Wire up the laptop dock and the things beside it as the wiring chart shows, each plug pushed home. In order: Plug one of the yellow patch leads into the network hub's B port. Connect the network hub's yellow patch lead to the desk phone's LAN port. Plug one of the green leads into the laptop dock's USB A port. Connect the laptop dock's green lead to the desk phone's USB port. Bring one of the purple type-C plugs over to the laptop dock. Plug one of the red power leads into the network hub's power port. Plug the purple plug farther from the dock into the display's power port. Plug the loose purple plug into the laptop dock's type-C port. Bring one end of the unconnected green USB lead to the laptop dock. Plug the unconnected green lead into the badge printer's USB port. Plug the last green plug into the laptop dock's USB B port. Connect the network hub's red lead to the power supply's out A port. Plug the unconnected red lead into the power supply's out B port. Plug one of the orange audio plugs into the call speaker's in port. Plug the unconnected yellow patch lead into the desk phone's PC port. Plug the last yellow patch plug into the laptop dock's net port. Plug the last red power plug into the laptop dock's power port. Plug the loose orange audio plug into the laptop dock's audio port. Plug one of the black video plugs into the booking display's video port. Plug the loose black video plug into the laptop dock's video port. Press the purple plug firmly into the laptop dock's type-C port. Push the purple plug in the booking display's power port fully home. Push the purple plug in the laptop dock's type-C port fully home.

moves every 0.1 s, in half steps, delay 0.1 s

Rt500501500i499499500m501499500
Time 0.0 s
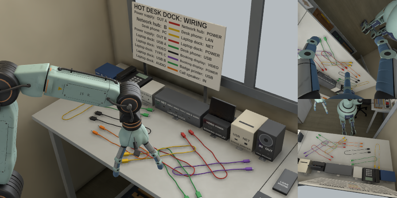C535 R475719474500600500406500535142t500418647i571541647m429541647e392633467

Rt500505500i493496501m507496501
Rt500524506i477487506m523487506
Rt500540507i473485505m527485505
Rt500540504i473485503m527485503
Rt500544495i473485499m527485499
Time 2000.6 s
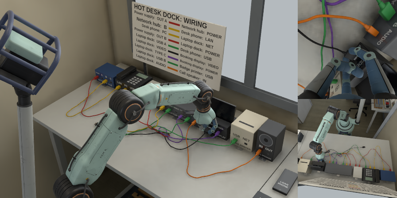C535 R546782581512598518564479574024t500528603i516503648m485503647e466702526

R505500501502492499500
R505500501502490499500
R507500500503490498500
R507502500503492498500
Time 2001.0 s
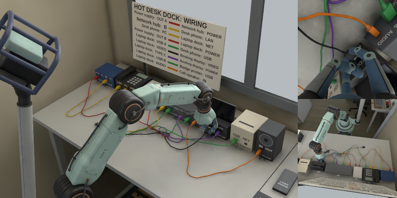C535 R546782580511597519560478577024t500528602i516504648m485503647e466702525

R504502502502498499500
R500502504502506499500
R499500505502508499500
R499500505500508500500
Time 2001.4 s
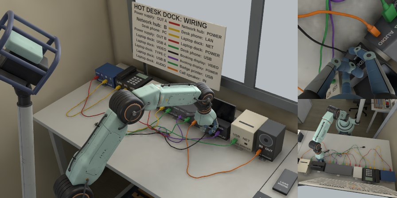C535 R547782580512597521559476577023t500528603i516503648m485503647e466701525

R499500505500510500500
R499500505500508500500
R502500503500502500500
R504500502502494499500
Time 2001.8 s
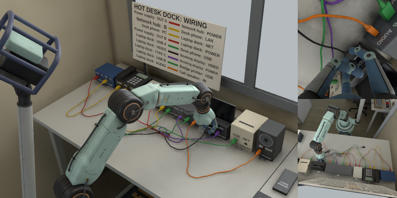C535 R546782581513597520564476573024t500528602i516503648m485503647e465701525

R505500501502492499500
R504500500500492500500
R504502502500496500500
R502502503500502500500
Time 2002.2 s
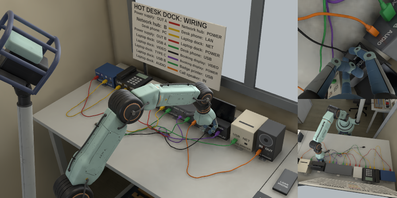C535 R546782580512597521560476576024t500528603i516503648m485503647e466701525

hold
hold
hold
hold
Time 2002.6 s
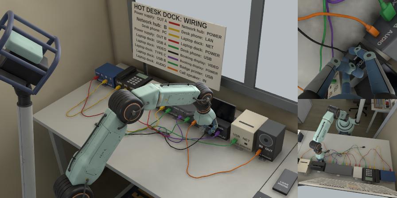C535 R546782580512597521561476575024t500528602i516503648m485503647e466701525

R504500502500496500500
R505500501500492500500
R505502501502492499500
R505502501502494499500
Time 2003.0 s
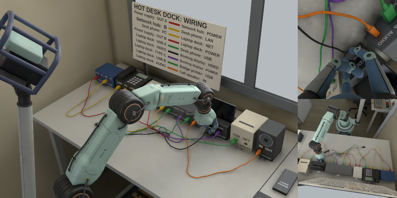C535 R547782580512597521558476578024t500528602i516503648m486502647e466701525

R504500502500500500500
R502500503500506500500
R500502504500510500500
R500502507500510500500
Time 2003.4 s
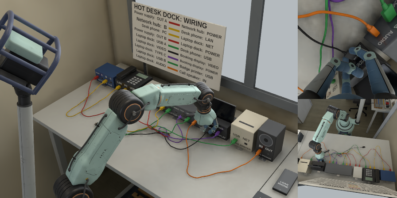C535 R546782580512597521559476577024t500528602i517503648m486502647e466701525

R500500507500510500500
R500500507502510499500
R502500503501502497500
R505500501499494498500
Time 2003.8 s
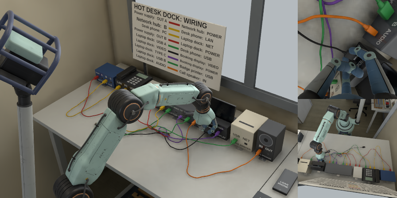C535 R546782581513597520564476572024t500528602i516504648m486502647e465701525

R505500501500490500500
R507500500500490500500
R507500500500490500500
R507500500500490500500
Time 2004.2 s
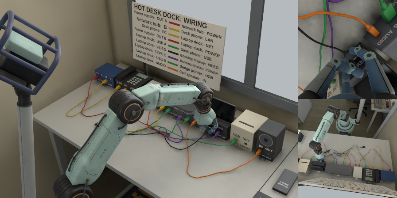C535 R547782580512597521559476577024t500528602i517503648m486502647e466701525

R504502502502498499500
R501502506502506499500i493504499m503507500
R501500506500510500500i489507497m505511499
R501500506500512500500i485510495m508515498
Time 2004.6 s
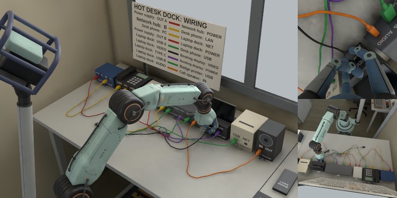C535 R547782581512597521559476577025t500528602i517504648m485503647e466701525

R499502505500512500500i481511492m512514496
R498500504500508500500i479507491m517508493
R499500503500500500500i479503490m521500491
R504500502502494499500
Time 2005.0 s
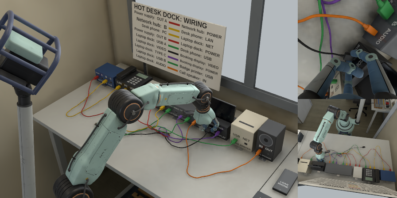C535 R546782581513597520564476573030t500528602i512511646m481517649e466701525

R505500501502490499500
R504500500500490500500i500494500
R504500502500496500500i499491501
R502500503500500500500i497487500
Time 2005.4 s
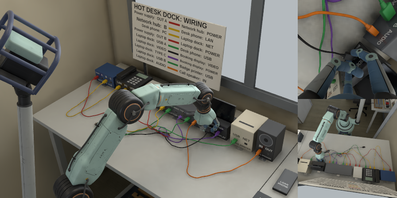C535 R547782581513597521560476576029t500528603i516509648m484514648e466701525

Ri489488496
Ri483492492
Ri480500491
hold
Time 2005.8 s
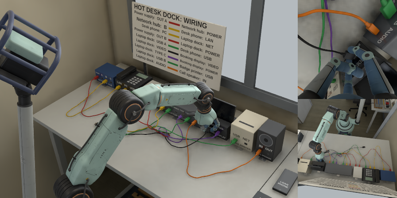C535 R547782581513597521561476575026t500528602i516500648m486513647e466701525

hold
Ri494511498
R498500504500500500500i492517496
R499500505500502500500i492518496
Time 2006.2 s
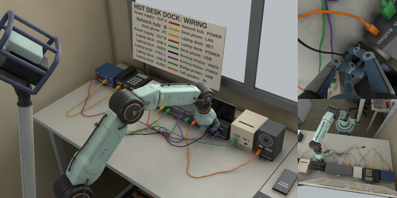C535 R547782580513597521561476575027t500528602i516503648m486515647e466701525

R497500506500504500500i487515493
R499500505500506500500i481507492
R499500505500506500500i478499492
R501500506500506500500
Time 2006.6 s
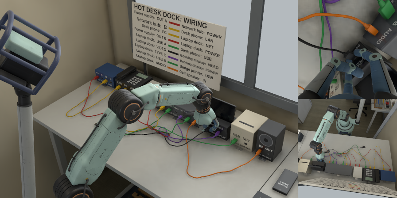C535 R546782581514597520564476573032t500528603i518517647m487513646e466701525

R501500506500506500500
R501500506500506500500
R500500504500508500500i480501492m518502493
hold
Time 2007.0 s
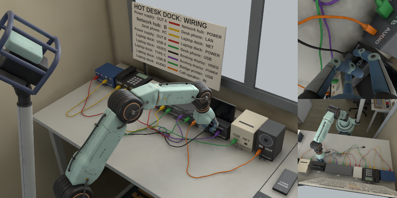C535 R546782581514597519567476570031t500528602i517515647m486513647e465701526

hold
Rm519501492
hold
hold
R505500504500498500500
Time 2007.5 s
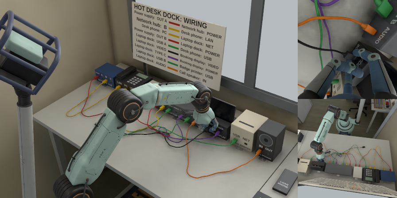C535 R546782581515597519568476569031t500528603i517515647m486513647e465701525

R505502504500496500500
R504502502500496500500
R504502502500494500500
R504500502500494500500
